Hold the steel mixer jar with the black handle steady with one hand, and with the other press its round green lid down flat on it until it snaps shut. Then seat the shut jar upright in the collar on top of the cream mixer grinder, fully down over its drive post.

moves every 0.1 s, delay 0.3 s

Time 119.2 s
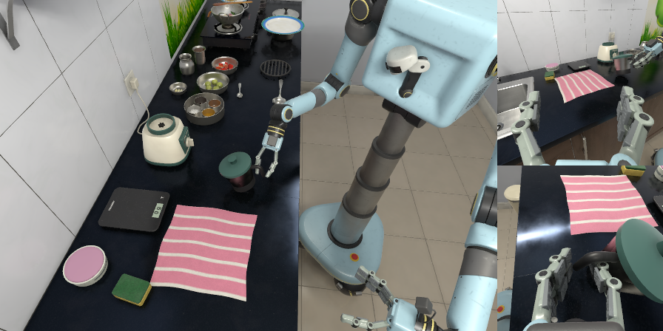C549 R512711422472564428404490527026e591677515 L558684309415508552552512584104e643647343

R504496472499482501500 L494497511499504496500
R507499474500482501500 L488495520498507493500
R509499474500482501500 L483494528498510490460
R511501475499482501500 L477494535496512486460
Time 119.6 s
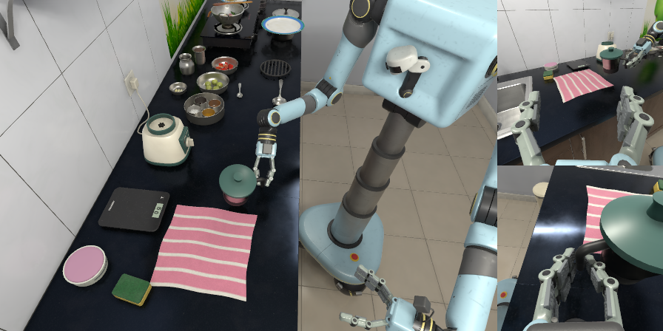C549 R512709409493565424400490501014e580677503 L557684310416509553554511583104e643648343

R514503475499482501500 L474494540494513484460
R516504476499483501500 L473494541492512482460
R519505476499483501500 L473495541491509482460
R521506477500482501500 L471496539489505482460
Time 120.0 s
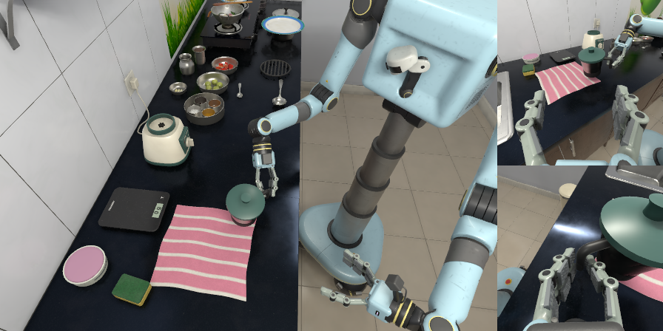C549 R516710398514564425404490474014e573675490 L549682323427525564567505574088e639650347

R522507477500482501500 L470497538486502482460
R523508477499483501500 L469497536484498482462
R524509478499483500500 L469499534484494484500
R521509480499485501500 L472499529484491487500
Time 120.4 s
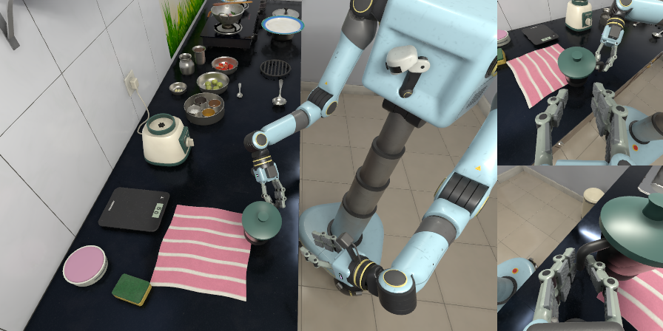C549 R525713387533565431414490450014e568671478 L537681340445552565575496566031e628651355

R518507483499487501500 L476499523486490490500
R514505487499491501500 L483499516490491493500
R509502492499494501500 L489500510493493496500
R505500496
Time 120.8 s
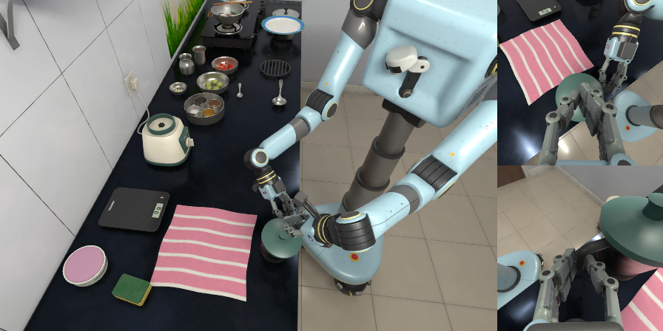C549 R534717378549564441429490431014e564665465 L524680353454576545567497574000e616651370

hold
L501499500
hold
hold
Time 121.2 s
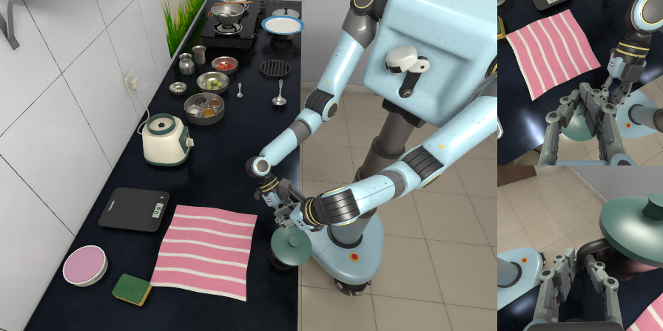C549 R537719375553565445434490425014e562661459 L520680357455582535561500579000e611651379

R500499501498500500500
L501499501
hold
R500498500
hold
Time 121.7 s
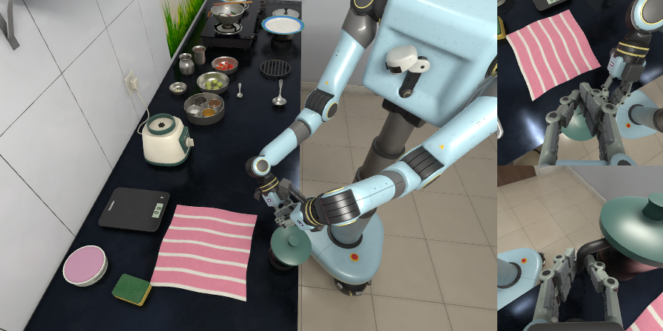C549 R537719375553564444434490425014e563661460 L520680357455582535561500579000e611651379

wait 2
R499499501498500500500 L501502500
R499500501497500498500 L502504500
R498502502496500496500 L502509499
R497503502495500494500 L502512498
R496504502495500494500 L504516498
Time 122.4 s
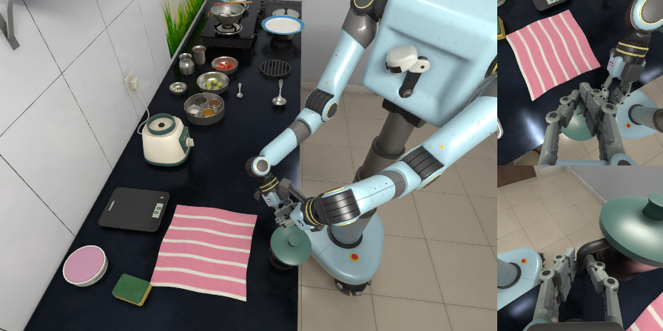C549 R537719375553564444434490425014e562661460 L520680357455582535561500579000e611652379

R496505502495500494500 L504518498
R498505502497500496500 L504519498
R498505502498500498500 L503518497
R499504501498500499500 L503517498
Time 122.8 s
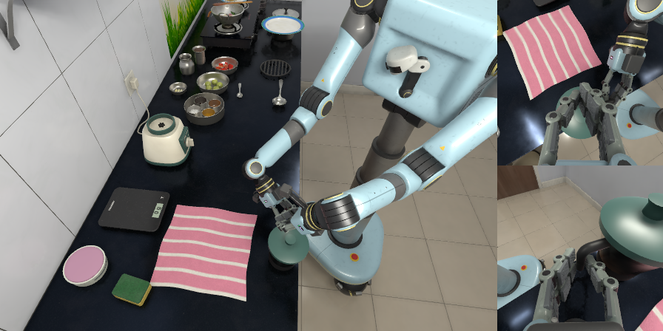C549 R536720375558556441433491426014e557658460 L521685356455582535561500579000e613653379

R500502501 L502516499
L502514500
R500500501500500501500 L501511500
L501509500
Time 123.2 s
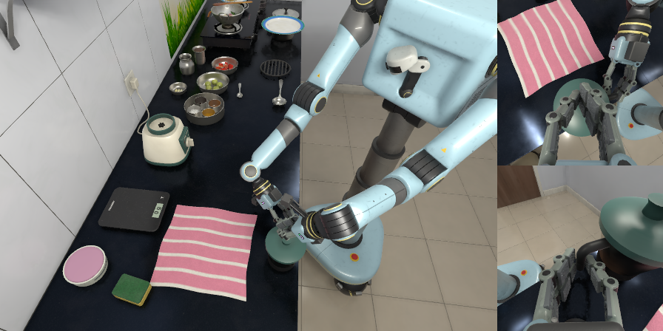C549 R535723376561551439433492426014e550652457 L522693355455582535561500579000e615654378

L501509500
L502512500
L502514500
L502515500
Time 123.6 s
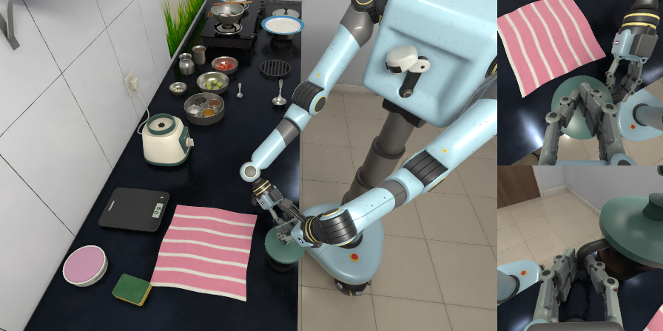C549 R535723376561551439433492426014e550652457 L522698355454582535561500579000e615655378

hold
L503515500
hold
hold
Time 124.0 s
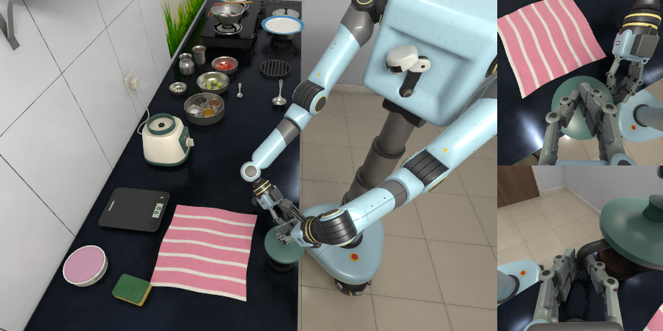C549 R535723376560552439433492427014e550652457 L522698355454581536561500579000e615654378

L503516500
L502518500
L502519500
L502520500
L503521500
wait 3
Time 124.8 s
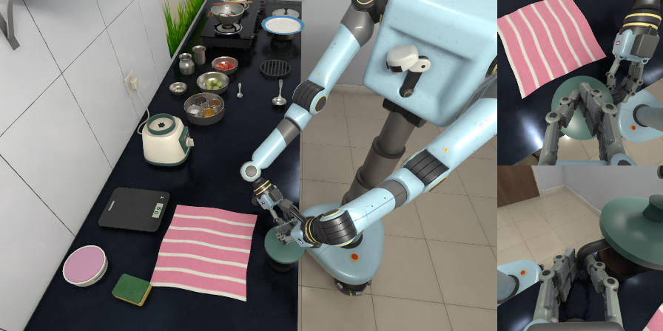C549 R535723376560552439432492427014e550652457 L522698355454581536561500579000e615654377

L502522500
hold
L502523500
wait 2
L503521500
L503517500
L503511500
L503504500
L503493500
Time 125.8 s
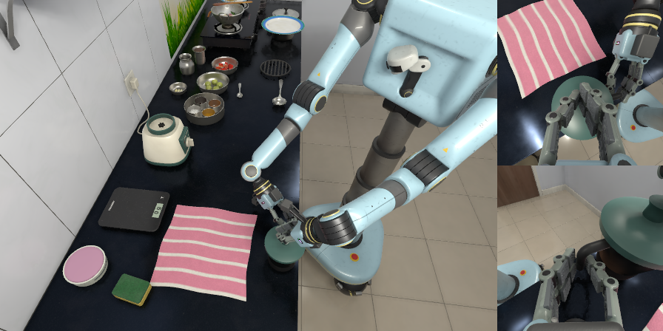C549 R535723376560552439432491427014e550652457 L522698355454581536561500579000e615654377

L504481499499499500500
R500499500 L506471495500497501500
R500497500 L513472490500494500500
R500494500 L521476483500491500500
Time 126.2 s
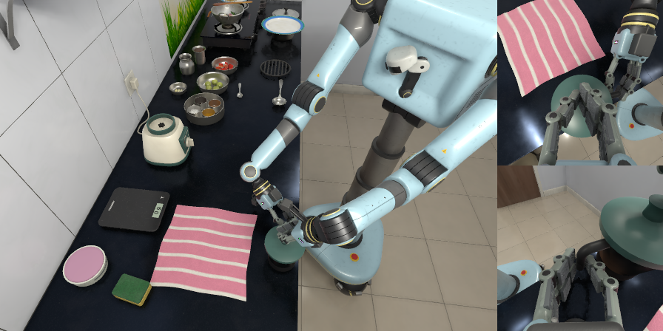C549 R535723376561551439433492426014e550652457 L523696355455582535561500579000e615655378

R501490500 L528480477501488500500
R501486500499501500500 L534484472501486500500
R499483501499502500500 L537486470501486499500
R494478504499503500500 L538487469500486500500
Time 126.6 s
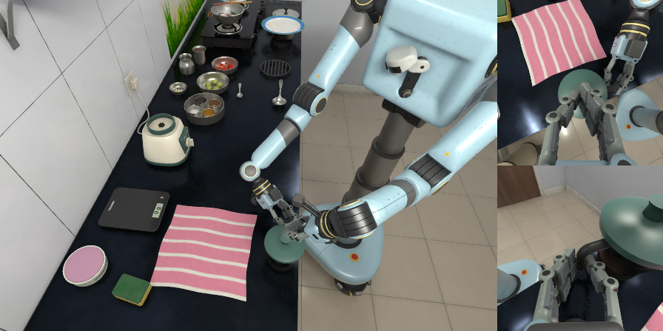C549 R535722376561552440433492426014e551654458 L529685349451582530552500585000e619658377

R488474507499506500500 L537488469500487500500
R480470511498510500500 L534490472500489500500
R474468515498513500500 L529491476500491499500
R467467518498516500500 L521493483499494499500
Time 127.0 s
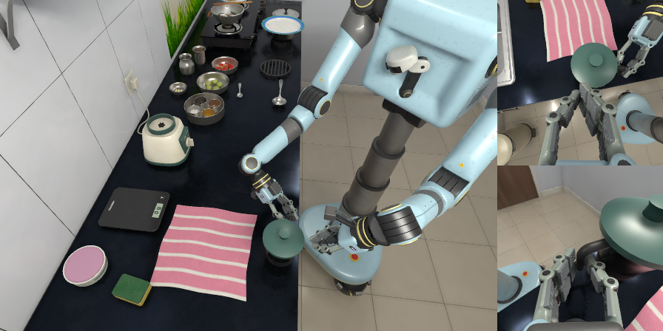C549 R533714377558553438430493429014e556659462 L544679336445581520533500594000e631663371

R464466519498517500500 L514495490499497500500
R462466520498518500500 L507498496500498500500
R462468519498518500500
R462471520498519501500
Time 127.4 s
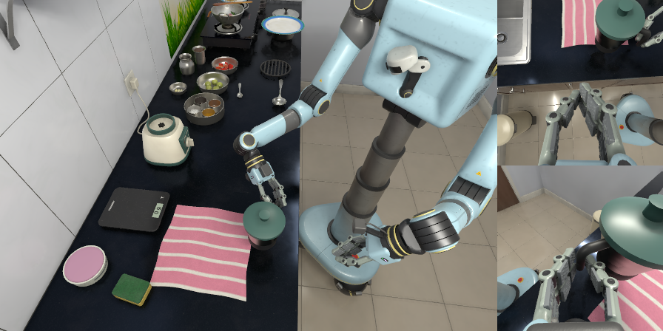C549 R521701384544552427417493445014e559666472 L555676327444582513522500597000e643664364

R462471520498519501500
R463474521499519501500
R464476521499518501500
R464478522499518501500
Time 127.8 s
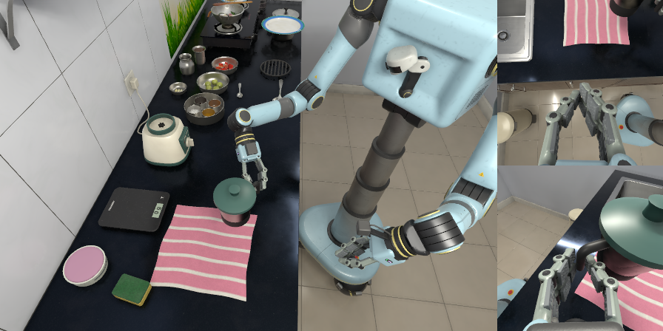C549 R505688392522552417405493470014e557668484 L556676326444582513521500598000e645664363

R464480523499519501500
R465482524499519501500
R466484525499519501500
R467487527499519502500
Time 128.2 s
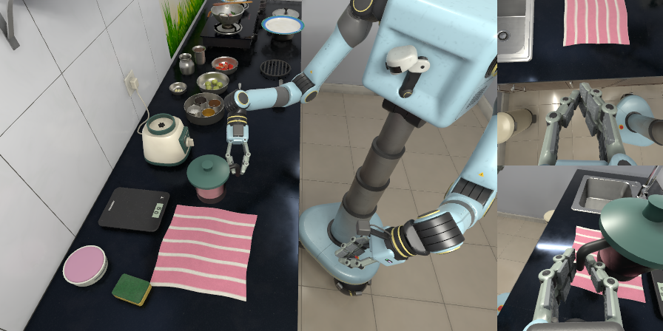C549 R489679401499552415400493497014e553667494 L556676326444582513521500598000e645664363

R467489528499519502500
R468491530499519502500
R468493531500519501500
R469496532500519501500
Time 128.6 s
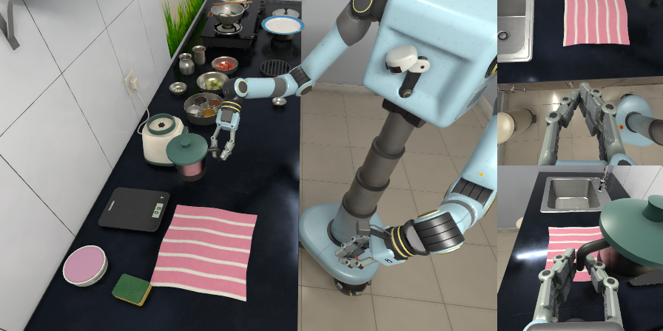C549 R475673413475551418403493525014e550666504 L556676326444582513521500598000e645664363

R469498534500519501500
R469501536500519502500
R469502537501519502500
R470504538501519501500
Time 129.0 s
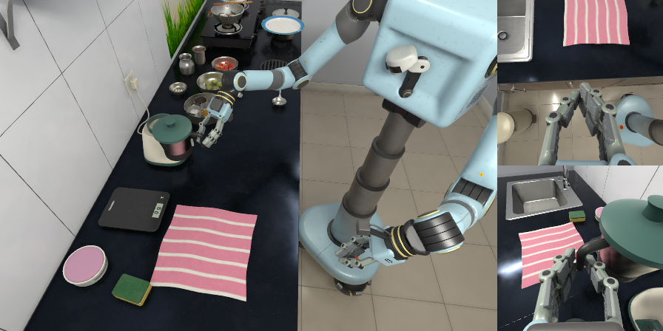C549 R461671426454551428414494551014e548664512 L556676326444582512521500598000e645664363

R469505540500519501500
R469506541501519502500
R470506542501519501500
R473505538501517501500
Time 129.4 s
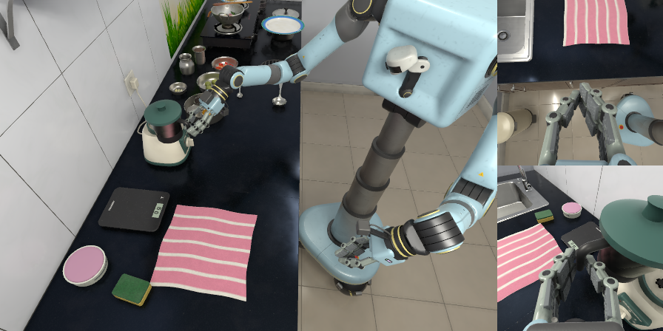C549 R448672441436551443431494572014e547661519 L556676326444582512521500598000e645664363

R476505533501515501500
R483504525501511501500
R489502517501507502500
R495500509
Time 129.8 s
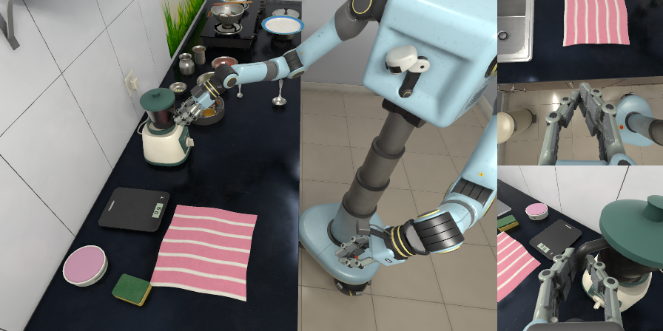C549 R436675457424551461451494587014e545658523 L556676326444582512521500598000e645664363

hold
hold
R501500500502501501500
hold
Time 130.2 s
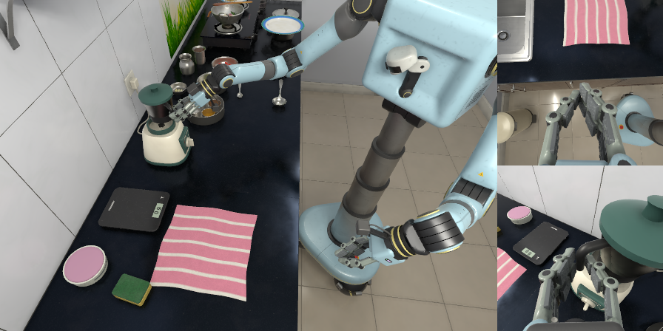C549 R431676463420551468459494591014e544657524 L556676326444582512521500598000e645664363

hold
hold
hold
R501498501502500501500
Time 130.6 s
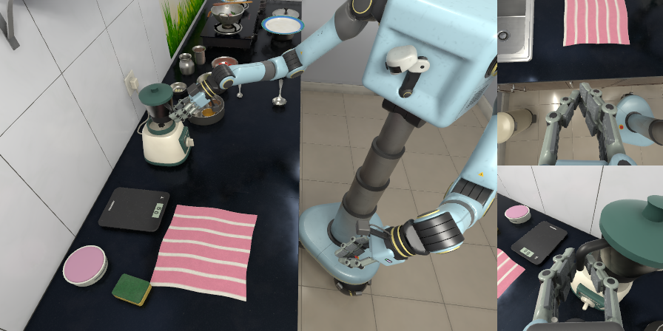C549 R431676463420551469460493591014e544658523 L556676326444582512521500598000e645664363

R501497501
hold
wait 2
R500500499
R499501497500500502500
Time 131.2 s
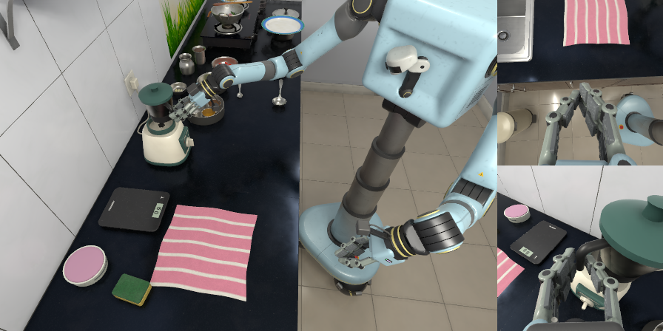C549 R431676463420551470460492591014e544658523 L556676326444582512521500598000e645664363

R498503495499500502500
R497504494499500502500
R497505494499500502500
R497505494499500503500
R498504496
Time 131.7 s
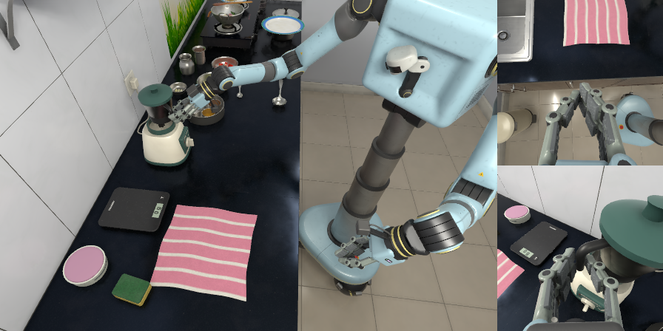C549 R431677462419550469460492591014e544658521 L556676326444582512521500598000e645664363

R499504498
R500505500
R501506501
R501507501
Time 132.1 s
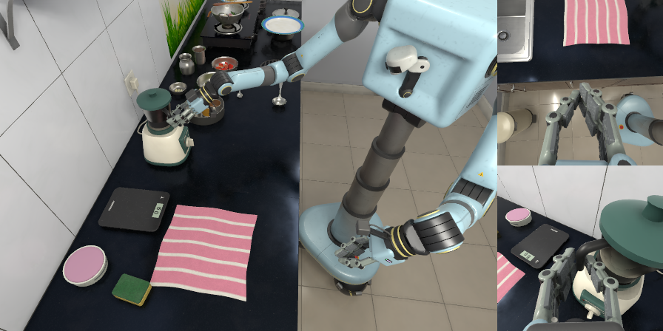C549 R429680460418548468460493592014e544659518 L556676326444582512521500598000e645664363

R501508501
R501508500
R501507500
R501504500
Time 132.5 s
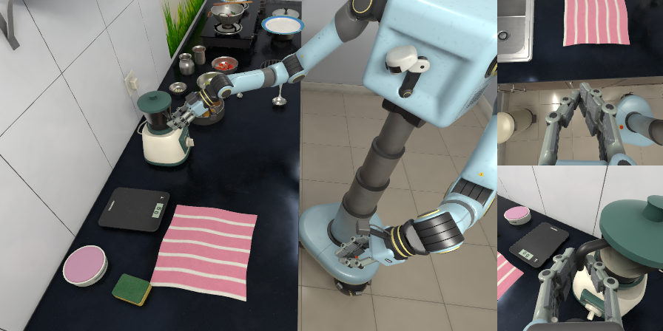C549 R429683460418548468460493592014e545660517 L556676326444582512521500598000e645664363

R501502500
hold
hold
hold
